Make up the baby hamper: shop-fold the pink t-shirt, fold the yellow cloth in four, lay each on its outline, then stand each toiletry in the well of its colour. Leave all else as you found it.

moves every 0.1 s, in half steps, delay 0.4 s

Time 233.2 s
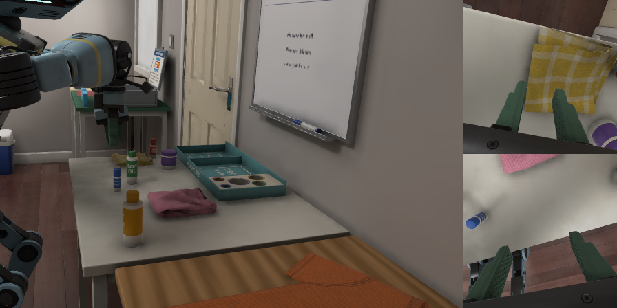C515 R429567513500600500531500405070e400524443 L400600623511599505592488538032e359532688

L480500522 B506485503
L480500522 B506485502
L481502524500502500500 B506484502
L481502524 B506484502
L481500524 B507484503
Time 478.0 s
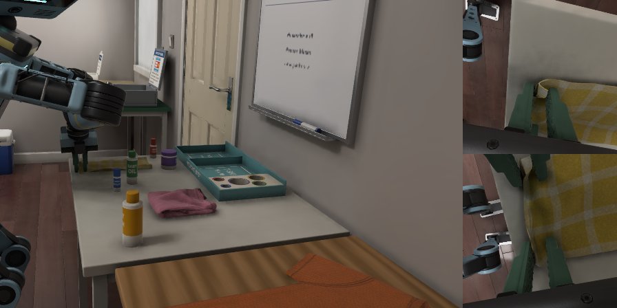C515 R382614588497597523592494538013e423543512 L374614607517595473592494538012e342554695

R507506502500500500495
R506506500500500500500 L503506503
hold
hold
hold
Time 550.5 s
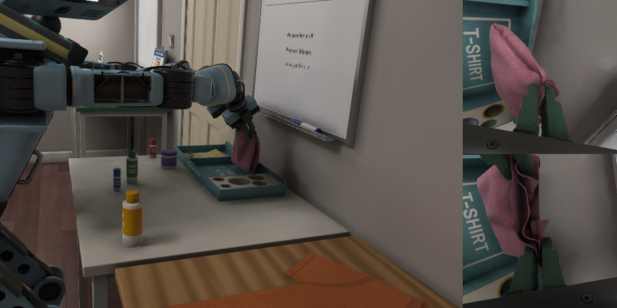C515 R523576600546580540575442531007e465530508 L512577619562578496575442530006e403541641

R503506501 L503504501501500497500
R499508498501500502500 L497508499499500503500
R496514499498500505500 L497514499499500504500
R493518498 L496518499499500504500
R493520498497500503500 L493522498498500505500
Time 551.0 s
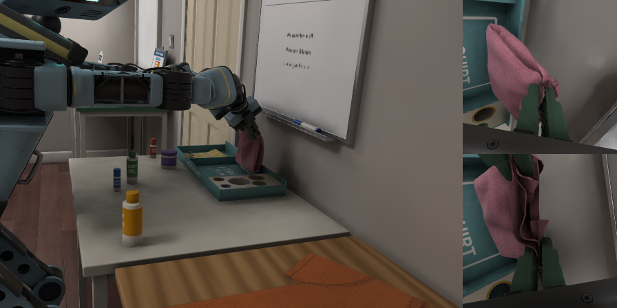C515 R526576601550576542571436529007e465531509 L515577620567574498571436529006e403542640

R494520496498500505500 L492520496498500505500
R490520495498500507500 L490522495498500505500
R487522492498502507500 L485522493496500508500
R480524492496500508500e504500494 L480524492496500508500
R478524491496500508500 L478524491496500508500
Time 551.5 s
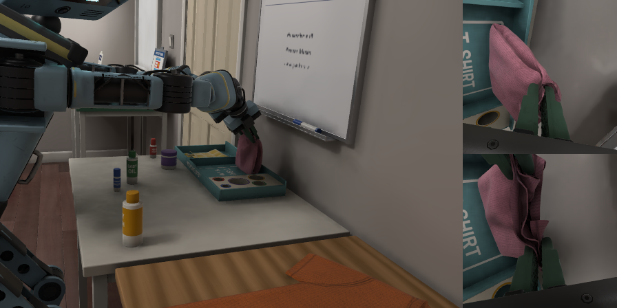C515 R525580601548578541573439530007e465533509 L514581620565576497573439530006e404543640

R476522491497500510500 L476524491497500510500
R475522490497500510500 L477522489497500510500
R477522489496500508500 L477524489497500510500
R477522489496500508500 L478524491496500508500
R478522491496500508500 L478522491496500508500e492500507
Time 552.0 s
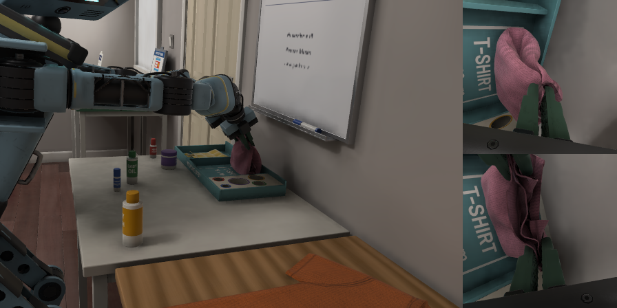C515 R521586599543582539577445531007e466534508 L510588618560580495577445532006e402545641

R478522493496500508500 L478522491496500508500
R478522491497500510500 L478520491496500508500
R478520491497500510500 L478522491497500510500
R480520490496500508500 L480520492496500508500
R478520493496500508500 L480518492496500508500
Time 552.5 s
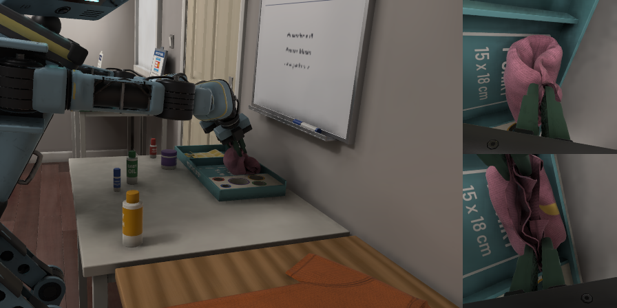C515 R515592597537586536581451533007e467537505 L504594616553584493581452533006e400546642

R480520490496500508500 L480520492496500508500
R478520491496500508500 L480522490496500508500
R478522491496500508500 L478524491496500508500
R478522491497500510500 L478522491497500510500
R478520491497500510500 L480520492497500510500
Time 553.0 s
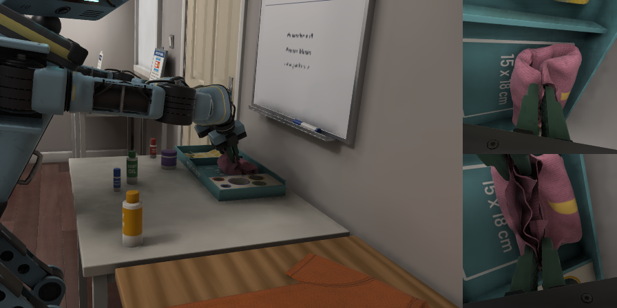C515 R510598594531589534584458534007e468539503 L499599614548587490584458535006e399548643

R480518492496500508500 L482518491496502508500
R487514494496500508500 L485514494496500508500
R490510497496500508500 L488510496496500508500
hold
hold
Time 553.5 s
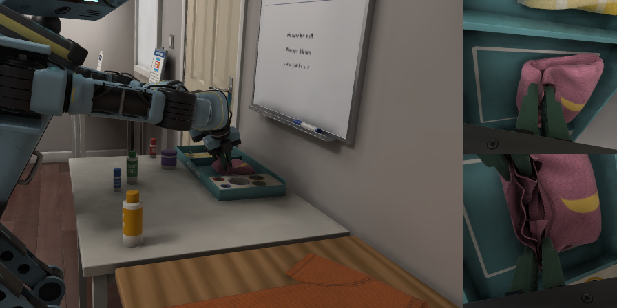C515 R504603592524592531587465535007e468542502 L493604611541590488587465536006e397550644

hold
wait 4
R495502498499498503500 L497502499499500503500
R492506496498498505500 L493506498499500504500
R490508495498500505500 L488510496499500504500
R485510494498500505500e502498499 L485512494498500505500
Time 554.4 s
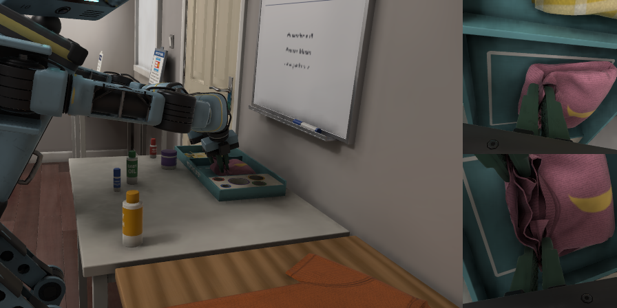C515 R501606591519594529589471536007e467543502 L490607610536592485588471536006e397551644

R487508494498500505500 L488510496498500505500
R490506497498500505500 L492506496498500505500
R495504498 L495504498
hold
hold
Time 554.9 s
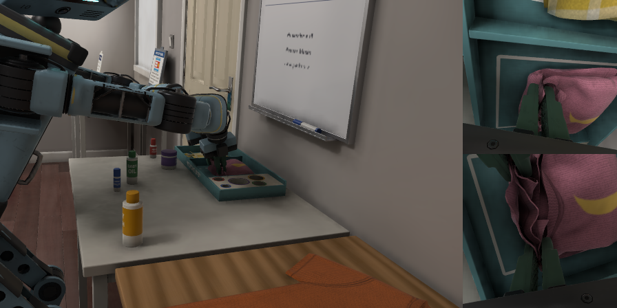C515 R498608590516595527589474537007e468543502 L487609609533593484589474537006e396551644

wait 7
R497502499499500503500 L500500500499500503510
R497502499498500505506 L498502501497500503507
R496504499498500505500 L497502499498500505500
R495504498498500505508 L496502499498500505506
R495502498498500505500 L495500498498500505500
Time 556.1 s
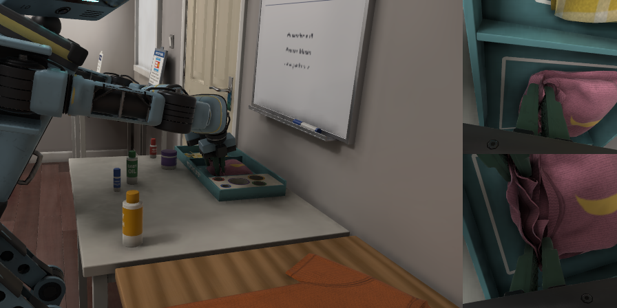C515 R497608590514595527590476537007e468543502 L487609609532593484590476537006e396552644

R495502498498500505506 L493502498498500505511
R493502498498500505500 L495502498498500505500
R495500498498500505500 L495500498498500505500
R492500496498500507500 L493500498496500508500
R490498497496500508500 L490498497497500510500
